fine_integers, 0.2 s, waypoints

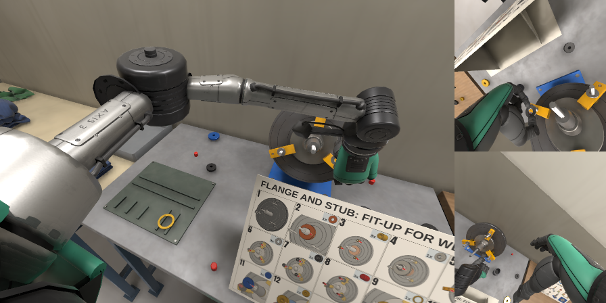R 473 -151 594, 0 0 -100, 100 0 0, 96, tips 15 -12 123, 21 106 124, 4 106 125, -13 107 122, -28 104 102. L 529 -52 228, 87 5 -50, 47 27 84, 10, tips 18 -29 107, 18 -62 108, 6 -45 63, -10 -42 56, -22 -42 51. Base. Head 26 39. Camera 89 37 565, 68 33 -65, 43 -90 -1
47343,-15056,59390,-22211,-22206,15,9600,1494,-1203,12307,2111,10564,12424,395,10633,12533,-1254,10668,12163,-2815,10436,10223,52893,-5248,22774,13052,17773,8126,969,1752,-2917,10712,1777,-6232,10783,636,-4539,6297,-977,-4248,5611,-2169,-4169,5137,0,0,0,4465,6842

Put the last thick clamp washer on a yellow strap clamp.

47351,-15120,59390,-22211,-22204,3,9600,1492,-1200,12307,2112,10562,12425,393,10631,12533,-1256,10666,12164,-2816,10434,10224,52671,-7005,19639,13563,16568,8679,0,1761,-3422,10400,1879,-5479,10436,639,-4460,6376,-986,-4268,5583,-2132,-4170,5136,3,-1,-1,4460,6839
